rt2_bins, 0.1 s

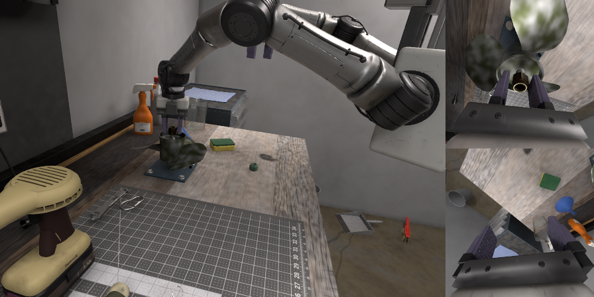R 613 22 379, 0 0 -100, 0 100 0, 94. L 570 465 151, -1 0 -100, -65 -76 1, 35. Camera -118 933 438, 64 -66 -38, -69 -72 9

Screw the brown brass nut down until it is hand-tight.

0 128 128 128 128 128 128 0 128 128 128 128 128 128 198
